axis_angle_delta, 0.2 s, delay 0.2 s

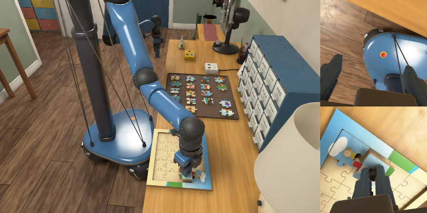R 287 -734 56, 0 0 -100, -83 -56 0, 11. L 290 250 53, 0 0 -100, 0 -100 0, 94. Base. Camera 131 -1174 750, 10 76 -64, 99 -13 0

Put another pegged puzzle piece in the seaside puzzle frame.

right position: 0.0 0.0 -1.7; rotation: -0.01 -0.24 0.97 0.1; gripper: 0.0
left position: 0.0 0.0 0.0
base: 0.0 0.0 0.0
